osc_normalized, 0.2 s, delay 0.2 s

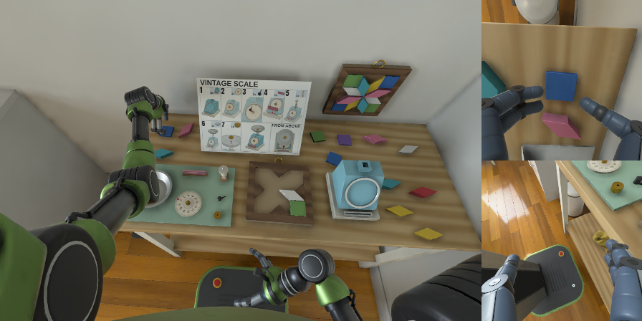R 152 -11 851, 18 64 -75, 95 -30 -2, 126, tips 0 -75 146, 12 74 147, -12 74 147. L 719 388 842, 0 0 -100, 100 -4 0, 48, tips 0 33 130, 12 -32 131, -12 -32 131. Base. Camera 100 6 1621, 51 4 -86, 7 -100 0

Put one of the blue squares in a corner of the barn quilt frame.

[0.000, 0.000, 0.000, 0.000, 0.000, 0.000, -1.00, 0.000, 0.000, 0.000, 0.000, 0.000, 0.000, 0.000, 0.000, 0.000, -0.009, 0.000, -0.084, 0.000, 0.000, 0.000, 0.23, 0.000, 0.000, 0.000, 0.000, 0.000, 0.000, 0.000, 0.000, 0.000, 0.000, 0.000, 0.000]
